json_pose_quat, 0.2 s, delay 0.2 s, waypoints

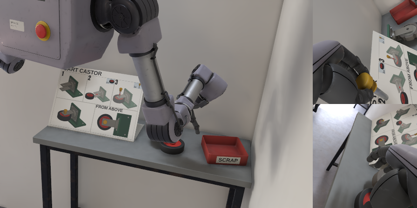R 426 -237 169, 0 0 -100, -2 100 0, 96, tips 15 -24 117, 27 119 116, 5 120 117, -18 120 114, -42 114 94. L 486 290 371, 0 0 -100, -67 74 0, 4, tips 14 -39 122, 22 -63 126, 5 -53 124, -11 -53 122, -30 -55 110. Base. Camera -683 -661 744, 83 40 -38, 47 -88 9
{"right": {"position": [0.426, -0.237, 0.169], "rotation": [0.002, 0.010, -1.000, -0.002], "gripper": 0.096, "thumb": [0.015, -0.024, 0.117], "index": [0.027, 0.119, 0.116], "middle": [0.005, 0.120, 0.117], "ring": [-0.018, 0.120, 0.114], "little": [-0.042, 0.114, 0.094]}, "left": {"position": [0.486, 0.290, 0.371], "rotation": [0.002, -0.359, 0.933, -0.001], "gripper": 0.004, "thumb": [0.014, -0.039, 0.122], "index": [0.022, -0.063, 0.126], "middle": [0.005, -0.053, 0.124], "ring": [-0.011, -0.053, 0.122], "little": [-0.030, -0.055, 0.110]}, "base": [0.000, 0.000, 0.000]}

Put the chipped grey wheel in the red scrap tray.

{"right": {"position": [0.427, -0.236, 0.170], "rotation": [0.001, 0.009, -1.000, -0.003], "thumb": [0.015, -0.026, 0.116]}, "left": {"position": [0.486, 0.291, 0.372], "rotation": [0.001, -0.359, 0.933, 0.001], "gripper": 0.000, "thumb": [0.022, -0.071, 0.105], "index": [0.020, -0.033, 0.112], "middle": [0.005, -0.047, 0.121], "ring": [-0.012, -0.055, 0.122], "little": [-0.030, -0.056, 0.110]}, "base": [0.044, 0.018, 0.180]}
